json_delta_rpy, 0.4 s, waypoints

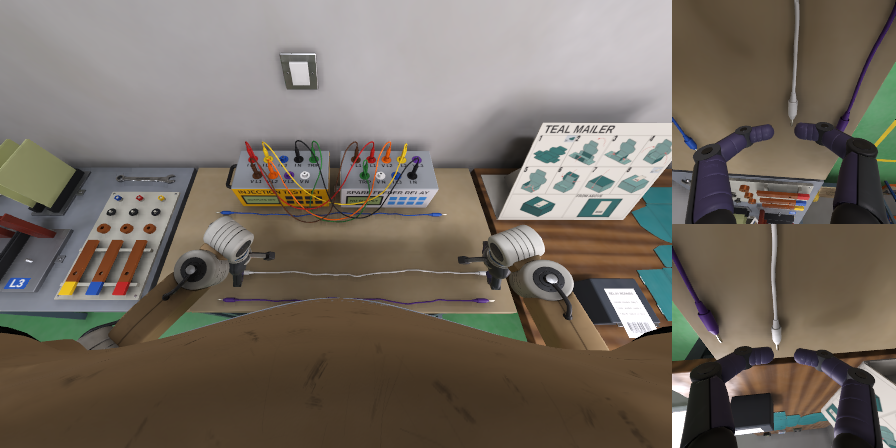R 255 -433 43, 8 -36 -93, 99 -5 11, 21, tips 0 -19 130, 0 18 130. L 260 268 47, 6 27 -96, -100 -4 -7, 21, tips 0 19 130, 0 -18 130. Base. Head 0 63. Camera 75 0 670, 45 0 -89, 0 -100 0

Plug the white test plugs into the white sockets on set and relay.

{"right": {"position": {"x": -5.1, "y": -7.9, "z": -8.6}, "rotation": {"roll": -1.4, "pitch": 5.9, "yaw": 2.9}, "index": {"index_x": 0.0, "index_y": 0.4, "index_z": -0.2}}, "left": {"position": {"x": -10.2, "y": 6.0, "z": -14.1}, "rotation": {"roll": 1.1, "pitch": 4.4, "yaw": -2.7}, "thumb": {"thumb_x": 0.0, "thumb_y": -0.1, "thumb_z": 0.0}, "index": {"index_x": 0.0, "index_y": -0.7, "index_z": -0.1}}, "base": {"forward": 0.2, "left": 0.0, "turn_left": 0.0}, "head": {"pan": -0.1, "tilt": -0.1}}
